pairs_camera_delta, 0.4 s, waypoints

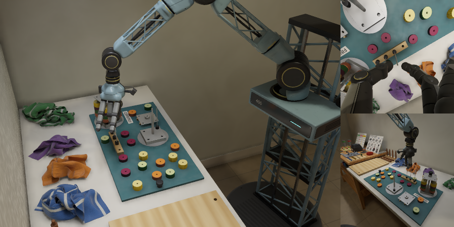R -246 23 1672, -2 89 45, -21 43 -88, 20, tips 0 -22 176, 30 122 159, 0 21 178, -30 122 159. Camera 1104, 0 -84 -55

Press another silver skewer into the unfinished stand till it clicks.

position x=-2 y=+64 z=+40 rotation rx=+0.0 ry=+1.5 rz=+1.0 grip=-1 thumb thumb_x=+0 thumb_y=+0 thumb_z=+0 index index_x=+0 index_y=+3 index_z=-3 middle middle_x=+0 middle_y=-1 middle_z=+0 ring ring_x=+0 ring_y=+3 ring_z=-3
